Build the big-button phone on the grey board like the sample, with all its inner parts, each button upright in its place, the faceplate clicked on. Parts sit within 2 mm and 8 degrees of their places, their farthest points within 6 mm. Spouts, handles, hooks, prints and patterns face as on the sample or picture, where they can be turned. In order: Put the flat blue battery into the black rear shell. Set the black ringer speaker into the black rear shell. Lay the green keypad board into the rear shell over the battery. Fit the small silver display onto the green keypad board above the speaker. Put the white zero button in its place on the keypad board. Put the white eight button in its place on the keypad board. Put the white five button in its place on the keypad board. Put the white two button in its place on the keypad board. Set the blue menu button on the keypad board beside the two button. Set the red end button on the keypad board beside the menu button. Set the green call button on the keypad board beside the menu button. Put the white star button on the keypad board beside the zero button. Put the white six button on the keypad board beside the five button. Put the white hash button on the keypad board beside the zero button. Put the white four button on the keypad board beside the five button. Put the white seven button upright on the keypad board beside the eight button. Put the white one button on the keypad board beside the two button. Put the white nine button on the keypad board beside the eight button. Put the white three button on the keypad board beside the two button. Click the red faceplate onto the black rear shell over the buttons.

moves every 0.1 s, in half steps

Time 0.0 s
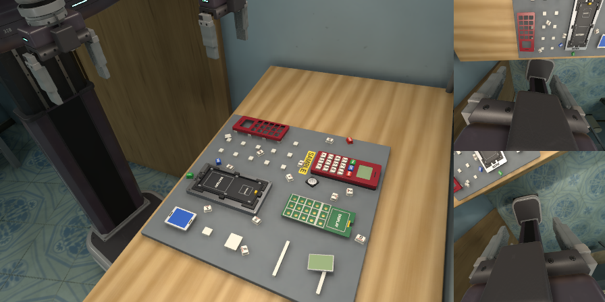C542 R422576387500600500436500423094e393455396 L493582428500600500436500423094e460466449

R497498500 L497498500
B501500497
B503501489
R498500501 B506502479
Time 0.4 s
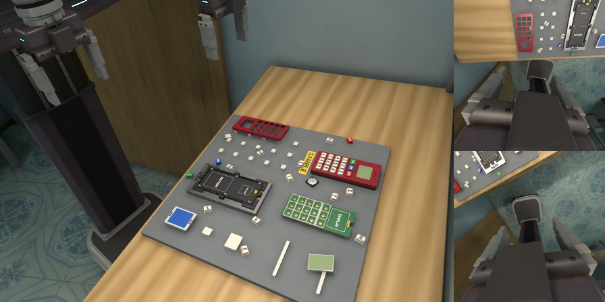C542 R421575386500600500435500424094e393455395 L493582425500600500434500425094e461466448

B510503468
L500500500 B513504457
B515505448
B518506439
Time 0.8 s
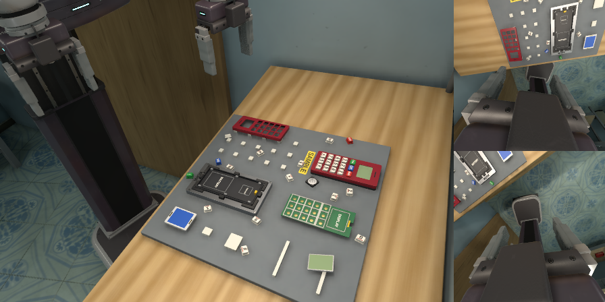C542 R417576377499600500425500434094e390455391 L494582406500600500425500434094e464467435

B520506433
B521506428
B523506424
B524507419
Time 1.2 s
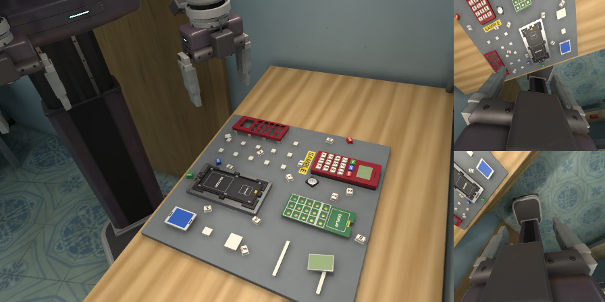C542 R408576364500600500413500451094e385455384 L489582377500600500412500452094e466467412

B524507418
B524507419
B524507420
B523506423
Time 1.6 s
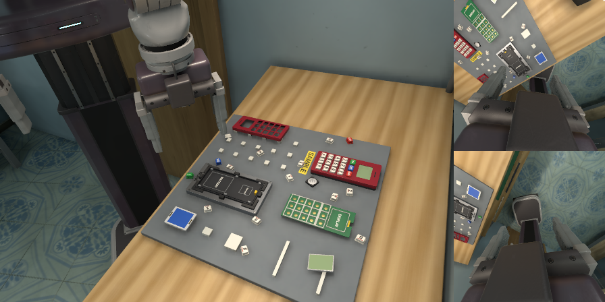C542 R395576353500600500404500473094e377455378 L476582346500600500403500474094e462467385

B521506428
B519506435
B517505443
B515504451
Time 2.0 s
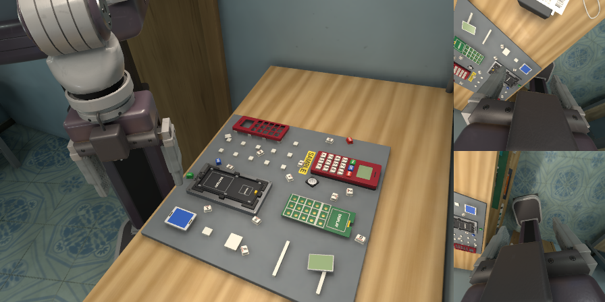C542 R382576346500600501400500492094e369455374 L461582324500600500400500492094e454466365

B512504460
B508503471
B505502482
B502501492
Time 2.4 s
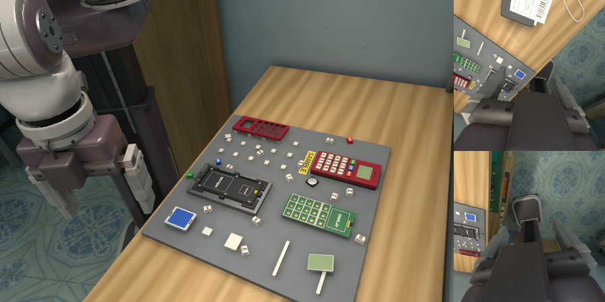C542 R377576344500600501400500499094e365455373 L454582317500600500400500500094e449466356

hold
hold
hold
hold
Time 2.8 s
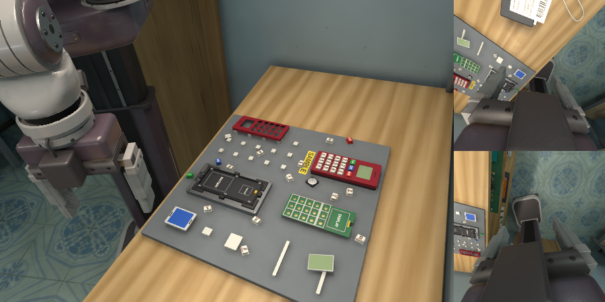C542 R377576345500600500400500499094e365455373 L454582317500600500400500500094e449466355

L501510507500502500470
L502524522500506500500
L507548546500516500500
L512568568500526500500
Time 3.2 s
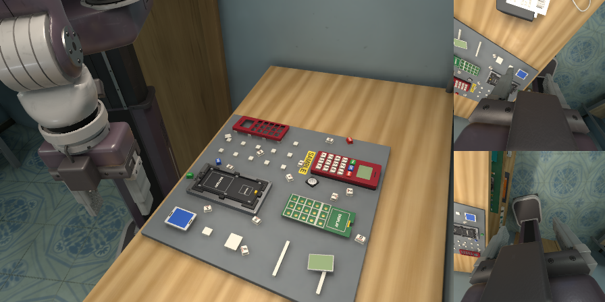C542 R377576344500600501400500499094e365455373 L455590323500600500400500508064e450469354

L515580584500530500500
L516582591500534500500
L516582591500534500500
L516582588500532500500
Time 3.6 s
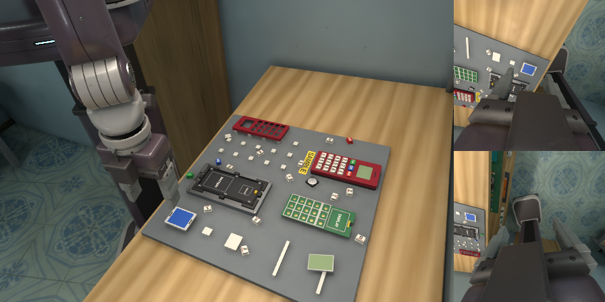C542 R377576345500600500400500499094e365455373 L458605339500600500404500529064e456479350

L513580578500528500500
L510576562499524498500
L506562539499514498500
L502546522500506500500
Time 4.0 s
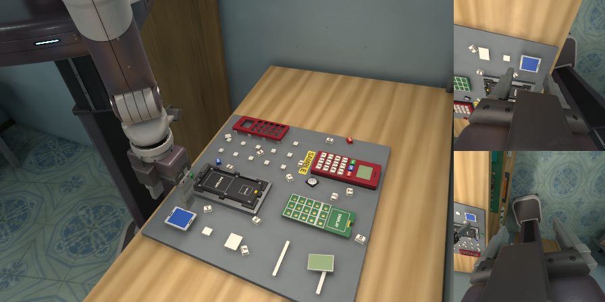C542 R377576345500600500400500499094e365455373 L461623352500600500411500545064e462495347

L499526508500502500500
L498512501
hold
hold
L498498501
